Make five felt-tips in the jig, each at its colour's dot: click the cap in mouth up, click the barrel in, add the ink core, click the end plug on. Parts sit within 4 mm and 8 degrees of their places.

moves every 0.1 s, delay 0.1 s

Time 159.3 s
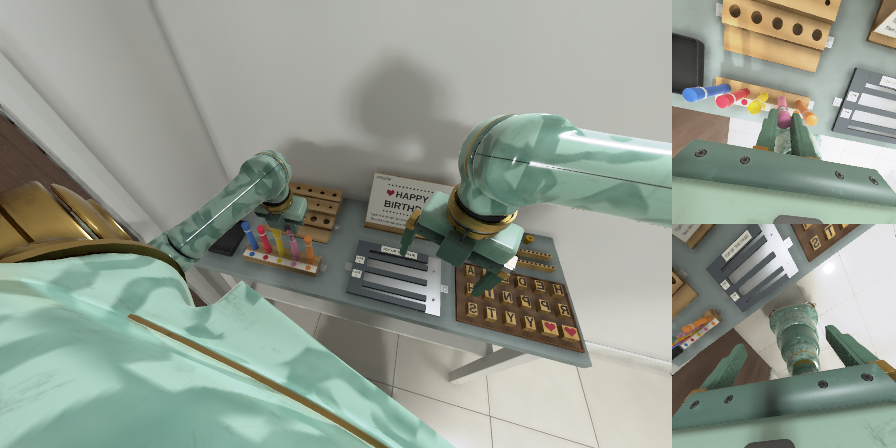C553 R546592294501600500581499441110e605528251 L476631344505598518597500474019e420600291

L500505499
L500512499
L501516499
L501516500
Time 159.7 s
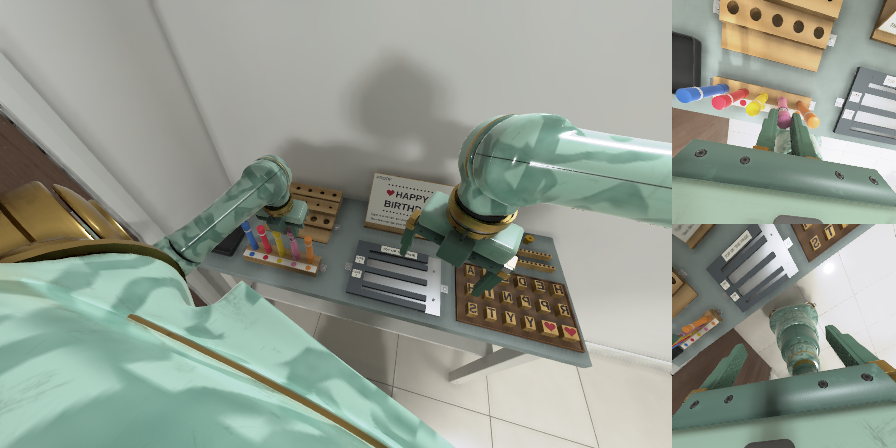C553 R546592294501600500581499441110e605528251 L476634344505598517597500475019e421600290

L500516500e505506490
L500515499e504506490
L500512499
hold
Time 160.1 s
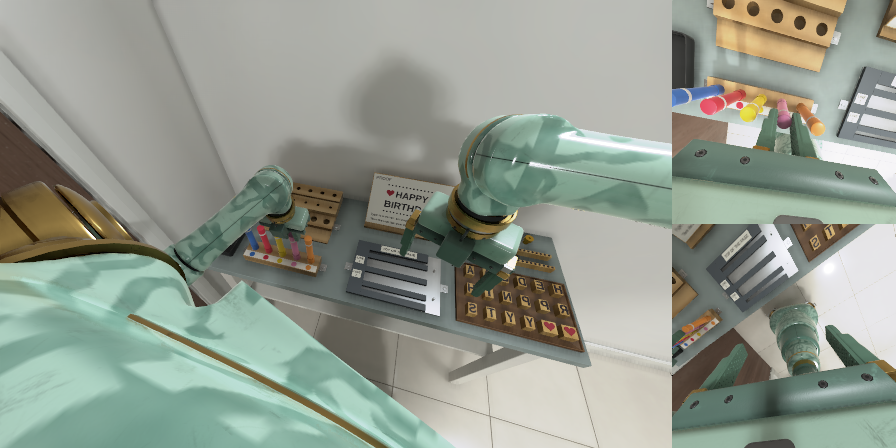C553 R546593294501600500581500441110e605528252 L476639345505598519597500475019e422603287

hold
hold
hold
L500504499499501500510
L500500499499501500512
